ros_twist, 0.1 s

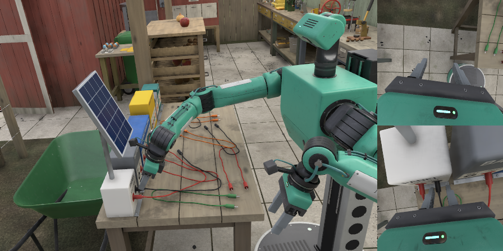R 754 63 921, 46 -6 -88, -13 -99 0, 30. L 397 449 1033, 41 -11 -91, -25 -97 0, 66. Base. Camera 647 1039 1610, -8 -90 -44, -99 12 -8

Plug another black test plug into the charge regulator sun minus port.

right_twist: {linear: {x: -0.116, y: -0.165, z: 0.044}, angular: {x: 0.00, y: -0.01, z: -0.40}}
right_gripper: {position: 0.066}
left_twist: {linear: {x: 0.000, y: 0.000, z: 0.000}, angular: {x: 0.00, y: 0.00, z: 0.00}}
left_gripper: {position: 0.066}
cmd_vel: {linear: {x: 0.000, y: 0.000}, angular: {z: 0.00}}
